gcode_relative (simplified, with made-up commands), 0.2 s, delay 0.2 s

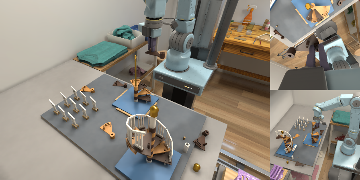R 403 -5 294, 1 1 -100, -39 -92 -1, 9. Base. Camera 939 285 566, -63 -45 -64, -57 82 -1

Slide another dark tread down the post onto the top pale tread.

G91 G1 X14.5 Y-31.1 Z3.6 A-0.3 B-0.1 C-1.9 S0.0
